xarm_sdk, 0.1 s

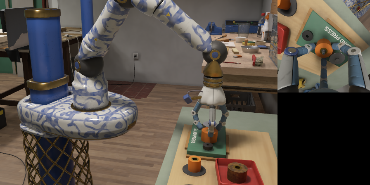R 540 19 78, 1 0 -100, -38 93 0, 51, tips 0 -34 146, 29 17 146, -29 17 146. Base. Camera 805 -898 502, -48 82 -31, 86 50 0
arm.set_servo_cartesian([539.6, 18.9, 78.5, 180.0, 0.3, -157.9])
arm.set_gripper_position(306)
arm.move_thumb(0.0, -34.1, 145.9)
arm.move_index(28.7, 16.8, 145.9)
arm.move_middle(-28.9, 16.7, 145.9)
base.move(0.0, 0.0, 0.0)

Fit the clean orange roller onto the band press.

arm.set_servo_cartesian([542.5, 10.2, 93.3, 179.9, 0.3, -157.9])
arm.set_gripper_position(323)
arm.move_thumb(0.0, -35.8, 146.1)
arm.move_index(30.7, 17.8, 145.9)
arm.move_middle(-29.8, 17.6, 145.9)
base.move(0.2, 0.0, 0.0)
